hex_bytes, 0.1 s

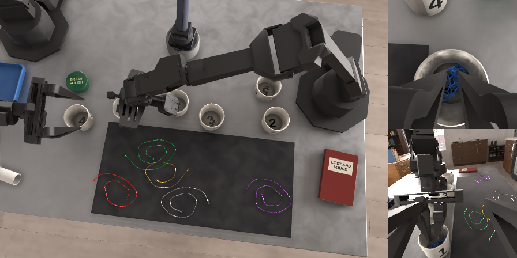R -276 660 202, 98 19 -2, -3 7 -100, 66. L -200 786 259, -42 90 6, 13 0 99, 12. Camera 831, -1 97 24, 100 1 0

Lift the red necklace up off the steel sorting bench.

800800800800800800000800800800800800800D19
